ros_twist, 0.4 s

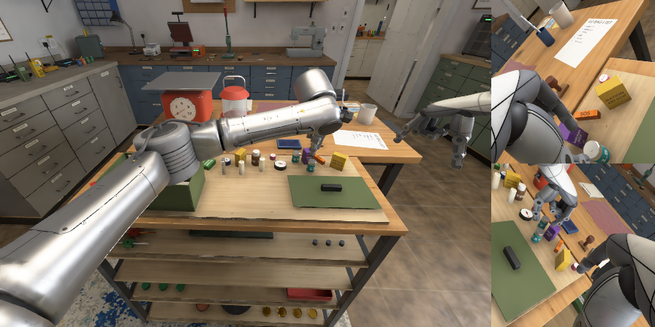R 563 -394 1044, 0 0 -100, 88 48 0, 74, tips 9 -10 133, 17 112 134, 7 47 80, -11 43 72. L 708 -197 951, -1 1 -100, -87 49 1, 18, tips 15 -26 134, 16 -75 135, 7 -47 80, -10 -44 71. Base. Head 3 36. Camera 143 0 1302, 81 4 -59, 5 -100 0

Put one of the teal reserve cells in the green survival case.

right_twist: {linear: {x: 0.000, y: 0.000, z: 0.000}, angular: {x: 0.00, y: 0.00, z: 0.00}}
right_gripper: {position: 0.073}
right_thumb: {thumb_x: 0.000, thumb_y: 0.000, thumb_z: 0.000}
right_index: {index_x: 0.000, index_y: 0.000, index_z: 0.000}
right_middle: {middle_x: 0.000, middle_y: 0.000, middle_z: 0.000}
right_ring: {ring_x: 0.000, ring_y: 0.000, ring_z: 0.000}
left_twist: {linear: {x: 0.003, y: -0.005, z: -0.042}, angular: {x: 0.00, y: 0.00, z: -0.01}}
left_gripper: {position: 0.018}
left_thumb: {thumb_x: 0.000, thumb_y: 0.000, thumb_z: 0.000}
left_index: {index_x: 0.000, index_y: 0.000, index_z: 0.000}
left_middle: {middle_x: 0.000, middle_y: 0.000, middle_z: 0.000}
left_ring: {ring_x: 0.000, ring_y: 0.000, ring_z: 0.000}
cmd_vel: {linear: {x: 0.000, y: 0.000}, angular: {z: 0.000}}
head: {pan: 0.00, tilt: 0.00}
